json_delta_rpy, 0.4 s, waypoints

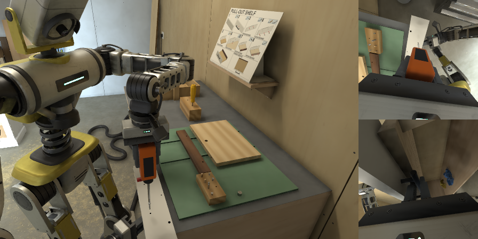R 354 -27 791, 36 93 0, 0 0 -100, 11. L 366 -47 1045, -1 0 -100, -78 -63 0, 42. Base. Camera 615 -460 1431, -32 82 -48, 93 37 2

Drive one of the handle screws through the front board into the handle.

{"right": {"position": {"x": -0.2, "y": 0.1, "z": 0.9}, "rotation": {"roll": 0.2, "pitch": 0.0, "yaw": 0.0}, "grip": 0.00}, "left": {"position": {"x": 0.1, "y": 0.9, "z": -9.9}, "rotation": {"roll": 0.0, "pitch": -0.1, "yaw": 0.0}, "grip": 0.29}}
